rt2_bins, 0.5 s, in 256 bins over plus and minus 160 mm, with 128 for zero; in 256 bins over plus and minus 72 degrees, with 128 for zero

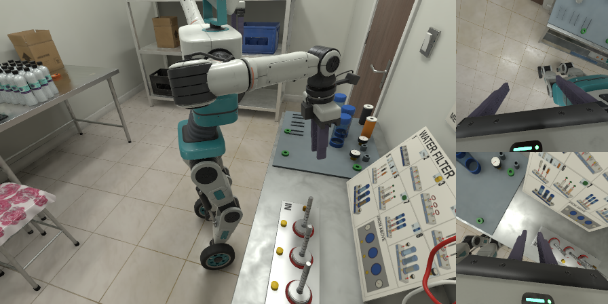R 279 -479 217, 16 -2 -99, -11 -99 1, 28. L 223 298 377, 0 0 -100, 0 -100 0, 128. Base. Camera -80 -976 633, 15 79 -59, 98 -20 -3

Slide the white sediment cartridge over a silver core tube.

0 177 207 122 129 132 127 135 128 128 128 128 128 128 0 128 128 128
